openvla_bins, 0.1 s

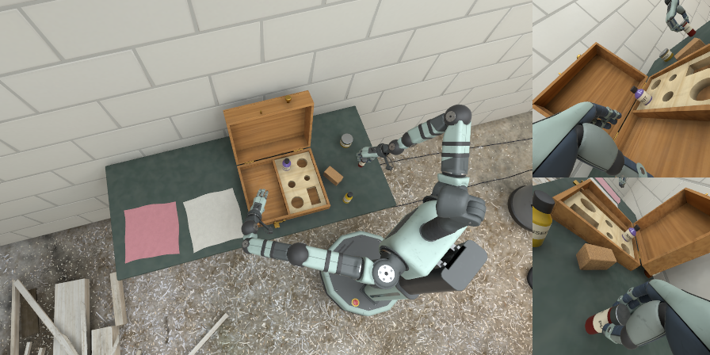R 486 -85 1689, 0 36 93, -97 -24 9, 21, tips 13 22 104, 17 56 106, 3 55 105, -10 49 103. L -13 114 1572, 12 -4 99, -23 97 7, 81, tips 13 10 103, 18 -89 104, 3 -89 105, -11 -90 102. Base. Camera 2484, -1 -35 -94

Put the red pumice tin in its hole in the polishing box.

117 126 115 128 128 128 19 128 128 128 128 128 128 128 128 128 128 128 128 128 128 128 128 128 128 255 128 128 128 128 128 128 128 128 128 128 128 128 128 128 128
